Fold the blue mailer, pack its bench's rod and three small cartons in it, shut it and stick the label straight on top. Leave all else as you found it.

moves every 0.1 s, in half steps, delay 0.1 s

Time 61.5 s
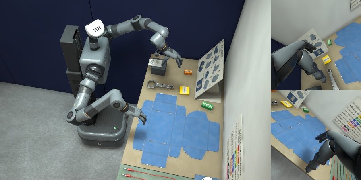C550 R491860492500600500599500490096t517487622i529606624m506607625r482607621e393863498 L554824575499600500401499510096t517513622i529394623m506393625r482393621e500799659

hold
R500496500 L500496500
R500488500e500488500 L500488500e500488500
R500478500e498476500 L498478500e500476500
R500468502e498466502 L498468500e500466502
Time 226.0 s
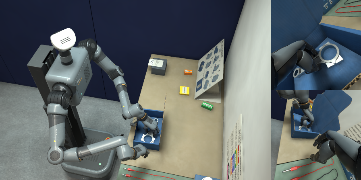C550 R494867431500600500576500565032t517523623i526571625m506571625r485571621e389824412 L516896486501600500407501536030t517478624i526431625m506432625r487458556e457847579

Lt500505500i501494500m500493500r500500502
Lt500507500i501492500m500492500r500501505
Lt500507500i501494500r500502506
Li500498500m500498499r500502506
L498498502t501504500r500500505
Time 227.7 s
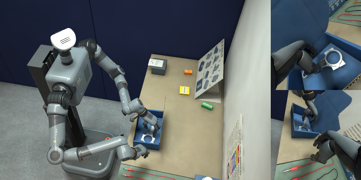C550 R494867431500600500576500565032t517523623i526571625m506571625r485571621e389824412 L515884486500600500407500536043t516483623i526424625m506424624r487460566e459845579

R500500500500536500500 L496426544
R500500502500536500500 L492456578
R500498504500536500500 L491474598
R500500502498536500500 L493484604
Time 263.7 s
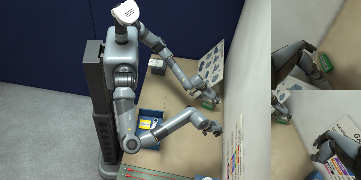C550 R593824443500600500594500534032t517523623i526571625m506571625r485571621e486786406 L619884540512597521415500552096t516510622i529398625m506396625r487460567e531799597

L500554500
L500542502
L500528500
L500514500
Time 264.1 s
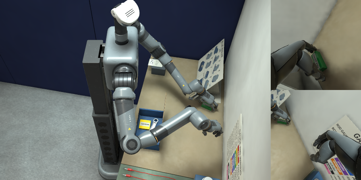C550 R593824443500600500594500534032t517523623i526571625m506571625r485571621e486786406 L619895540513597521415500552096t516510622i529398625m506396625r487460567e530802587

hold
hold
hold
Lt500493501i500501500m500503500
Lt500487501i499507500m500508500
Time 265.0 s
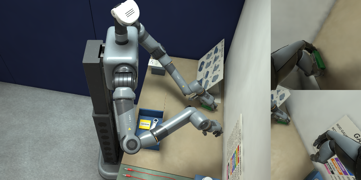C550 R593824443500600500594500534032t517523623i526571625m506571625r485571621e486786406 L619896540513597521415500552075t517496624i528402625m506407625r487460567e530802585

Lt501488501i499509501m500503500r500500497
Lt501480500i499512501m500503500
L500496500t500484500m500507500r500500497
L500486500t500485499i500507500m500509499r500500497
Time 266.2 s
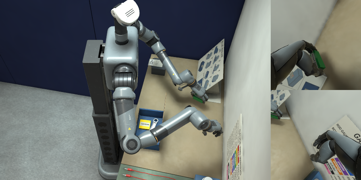C550 R593824443500600500594500534032t517523623i526571625m506571625r485571621e486786406 L599877544515597519421500561071t516494624i528406625m506406624r487459557e521798612

L388486527500516502500
L388486527500518502500
L388486525500518502500
L388486525502522500500
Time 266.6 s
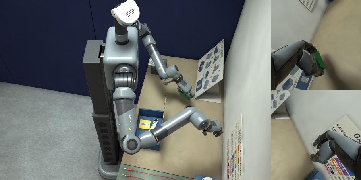C550 R593824443500600500594500534032t517523623i526571625m506571625r485571621e486786406 L575873550518597517429501570071t516494624i528406625m506406624r487458557e507793627

L388486525502528500500e450448552
L392486523500534502500
L398488521500538502500
L406490517500540502500
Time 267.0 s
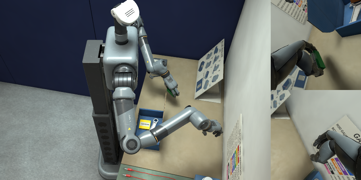C550 R593824443500600500594500534032t517523623i526571625m506571625r485571621e486786406 L552870555521597513446500584071t516494624i528406625m506406624r487458557e496782639

L414490514500540500500
L418492504500538500500
L418494492500538502500
L420494468500538502500
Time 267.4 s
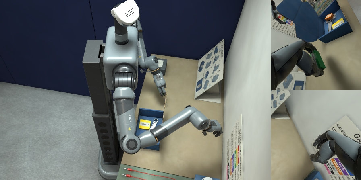C550 R593824443500600500594500534032t517523623i526571625m506571625r485571621e486786406 L533868557524597506473500596071t516494624i528406625m506406624r487458557e490772645

L426496444500536500500
L440498418500528500500
L453500402500522502500
L461502396500518502500e556572450
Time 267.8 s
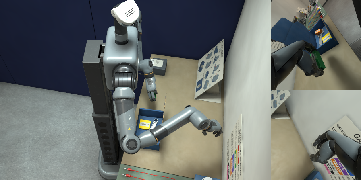C550 R593824443500600500594500534032t517523623i526571625m506571625r485571621e486786406 L519867543525597501496500600071t516494624i528406625m506406624r487458557e494775643

L465502394500518500500e552574440
L467502394500516500500
L465500392500516502500
L465502394500516502500
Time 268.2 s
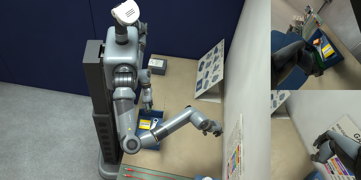C550 R593824443500600500594500534032t517523623i526571625m506571625r485571621e486786406 L511868520524597498509500600071t516494624i528406625m506406624r487458557e504791631

L467500402500514500500
L480500438500510500500
L492498478
hold
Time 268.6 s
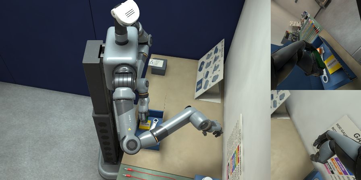C550 R593824443500600500594500534032t517523623i526571625m506571625r485571621e486786406 L506868502524597496518499598071t516494624i528406625m506406624r487458557e510802614

hold
hold
hold
L500528498
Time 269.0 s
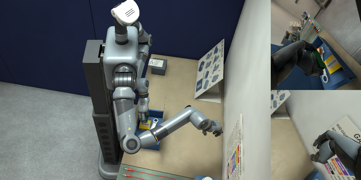C550 R593824443500600500594500534032t517523623i526571625m506571625r485571621e486786406 L506868503524597496518500598071t516494624i528406625m506406624r487458557e510802614

L500558498
L500574500
L498574502e480516484
L498564502e484514486
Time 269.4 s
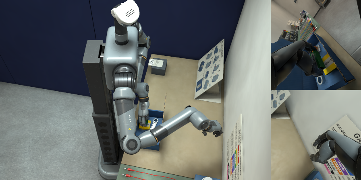C550 R593824443500600500594500534032t517523623i526571625m506571625r485571621e486786406 L506881503524597496518499598071t516494624i528406625m506406624r487458557e507805612

L500550500e484512488
L500534500e488508490
L500522500e492504494
Le496502498
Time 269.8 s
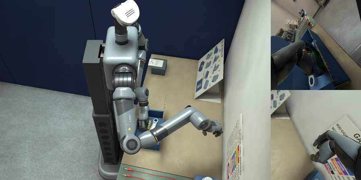C550 R593824443500600500594500534032t517523623i526571625m506571625r485571621e486786406 L505891503524597496518500598071t516494624i528406625m506406624r487458557e504807609

L500502500
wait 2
Lt501492500i500503500m500504500
Lt500499500i500500501m500501500
Lt500501500i500499500m500499500
L500502502t500501500i500498500m500498500
Lt500502500i500498500m500498500
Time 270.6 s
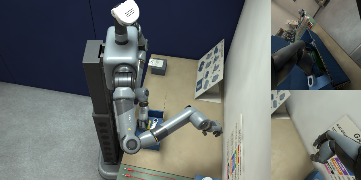C550 R593824443500600500594500534032t517523623i526571625m506571625r485571621e486786406 L505891503524597496518500598075t516496623i528405625m506405624r487458557e504808609

Lt500503500i500497500m500497500
Lt500508500i500497500m500495500r500501504
Li500496500m500497500r500502506
Lt501505500i500496499m500499500r500502508
hold
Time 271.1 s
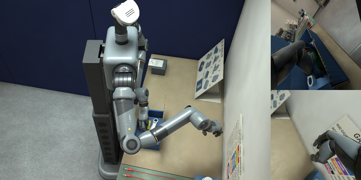C550 R593824443500600500594500534032t517523623i526571625m506571625r485571621e486786406 L505891503524597496518500598086t516503623i528400625m506401624r487459560e504808609

L500490500r500500504
L500476500
L500456500
L500436500i500497499r500500501
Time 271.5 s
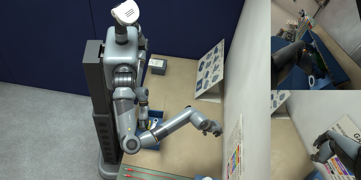C550 R593824443500600500594500534032t517523623i526571625m506571625r485571621e486786406 L505889503524597496518500598086t517504623i528402626m506401624r487460566e504807610

L500440500
L500470502i500499499
L500494500i500497498
Li500497498
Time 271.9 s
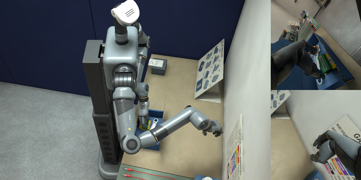C550 R593824443500600500594500534032t517523623i526571625m506571625r485571621e486786406 L505878503524597496518500598086t517504623i528402626m506401624r487460567e507804613

hold
R502482496500498500500 L504482512500498500500t500494500i500499498m500507500
R508448490500496500500 L510450530500496500500t500488500i500505498m500512500
R510424488500494500500 L520440556500494500500m500512500
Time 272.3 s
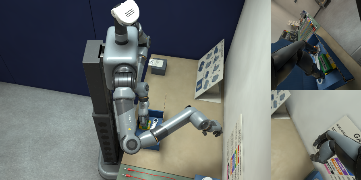C550 R593823443500600500594500535032t517523623i526571625m506571625r485571621e486785406 L506877504524597496518500598084t517503624i528403626m506402624r487460567e507804614

R512418488500492500500 L528454582500492500500t500495500i499508499m500505500e500438576
R512418486500492500500 L533470598500490500500t500498500m500503501e490426582
R512416486500492500500 L535474600500490500500t500497500i500502500m500501500e482420580
R508436488500494500500 L535474600500490500500t500493500i500502500m500504500r500500498e476414572
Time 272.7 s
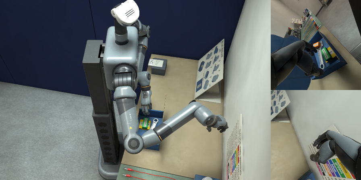C550 R595806439500600500592500539032t517523623i526571625m506571625r485571621e490778402 L511867520524597497512500599065t517494624i527412625m506413624r487460567e507791629

R502470494 L533474600500488500500t500499500m500501500r500499500e472408566
R500494498 L537474598500488500500t500502500r500500501
L543474596500486500500m500498500r500500501
L554472586502480500500t500502500
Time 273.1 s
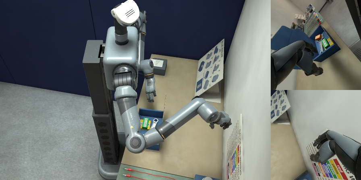C550 R596798438500600500591500542032t517523623i526571625m506571625r485571621e493775401 L519861541524597499504501600060t517491624i527413625m506415625r487459566e502772643

L566472572502472500500m500499500
L578472550500466500500
R500500498 L584472524500464500500
L590472508500464500500
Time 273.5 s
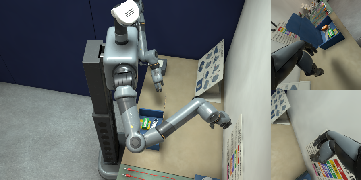C550 R596798438500600500591500542032t517523623i526571625m506571625r485571621e493775401 L533855556524597503484500599063t517493624i527413625m506414624r487460567e497758648

L598468501500466498500
L600462501500472498500
L600460501500478500500
L600458501502482500500
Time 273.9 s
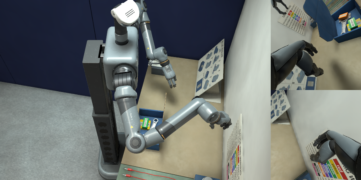C550 R596798438500600500591500542032t517523623i526571625m506571625r485571621e493775401 L553848558522597509461500592063t517493624i527413625m506413625r487460567e502757647

L600456499502486498500
L598454499500488498500
L598454499500488500500e554476482
L600452499500488500500e554476480
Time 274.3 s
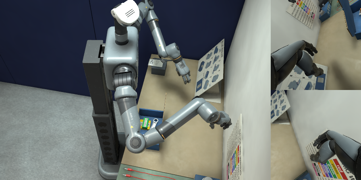C550 R596798438500600500591500542032t517523623i526571625m506571625r485571621e493775401 L575839558521597512450500587063t517493624i527413625m506413625r487460567e513755644

L600452499500488498500
L576464500500490498500
L536482500
hold
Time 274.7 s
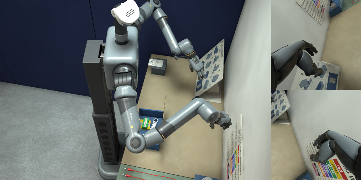C550 R597798438500600500591500542032t517523623i526571625m506571625r485571621e493775401 L595830558520597514443500582063t517493624i527413625m506413625r487460567e523751640

hold
hold
L500500500
R502500500
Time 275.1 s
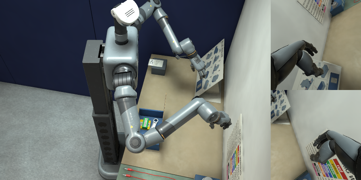C550 R596798438500600500591500542032t517523623i526571625m506571625r485571621e493775401 L596829558520597514443500582063t517493624i527413625m506413625r487460567e524751640

hold
hold
hold
R500498500
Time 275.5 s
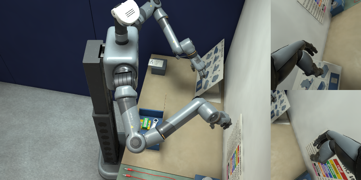C550 R597798438500600500591500542032t517523623i526571625m506571625r485571621e493775401 L596829558520597514443500582063t517493624i527413625m506413625r487460567e524751640

B494500499
B484500498
B473500495
B463500493
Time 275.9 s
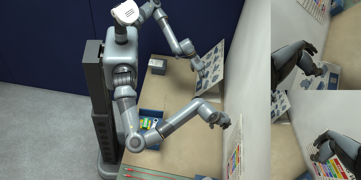C550 R595798438500600500591500542032t517523623i526571625m506571625r485571621e490775401 L594830558520597514443500582063t517493624i527413625m506413625r487460567e521751640

B453501491
B445501491
B439501491
B435501492
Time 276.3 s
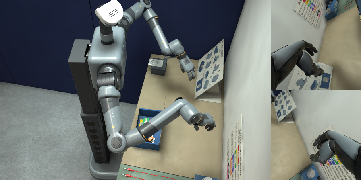C550 R573798436500600500592500539032t517523623i526571625m506571625r485571621e468775402 L575829556520597513445500584063t517493624i527413625m506413625r487460567e504751639

B433501490
B433501490
B435501491
B439501492
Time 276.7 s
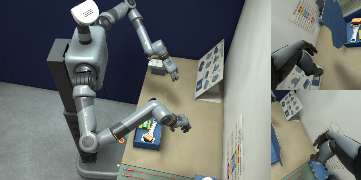C550 R541798434500600500593500537032t517523623i526571625m506571625r485571621e436775403 L547829554521597513448500585063t517493624i527413625m506413625r487460567e479751640

B445500493
B452500494
B461500494
B471500494
